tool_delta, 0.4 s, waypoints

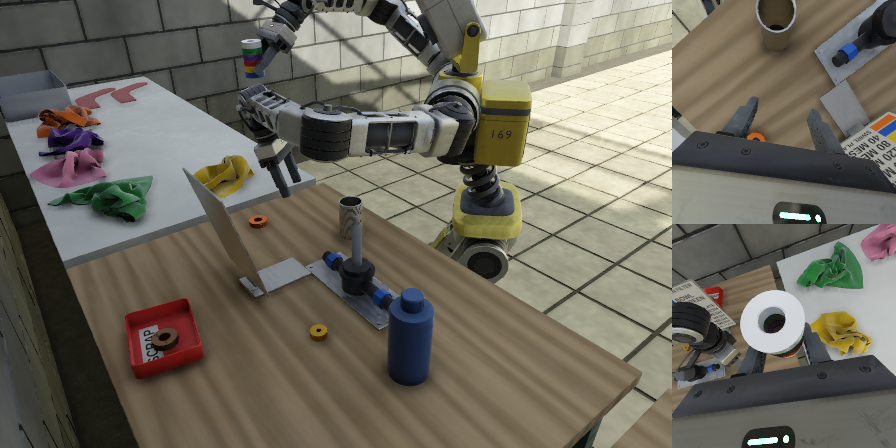R -213 272 1237, -61 71 -35, -50 0 86, 46. L -123 500 1035, 30 95 -7, -24 0 -97, 69. Base. Camera 644, -2 51 86, 100 3 0

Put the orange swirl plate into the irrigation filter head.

R500500500500500500490 L461483524472495591500 B500500500
